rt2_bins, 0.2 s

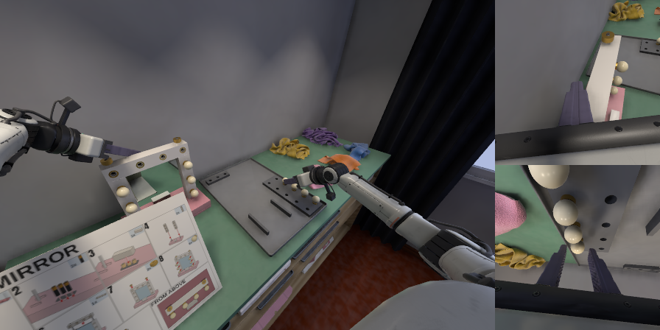R 596 -538 69, 76 -5 -65, 6 100 0, 42. L 765 30 287, 48 -63 -61, -79 -61 0, 0. Base. Head -30 33. Camera 147 -44 567, 73 -42 -55, -50 -87 0

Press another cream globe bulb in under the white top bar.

0 138 128 120 128 128 128 172 128 128 128 128 128 128 255 128 128 128 128 128
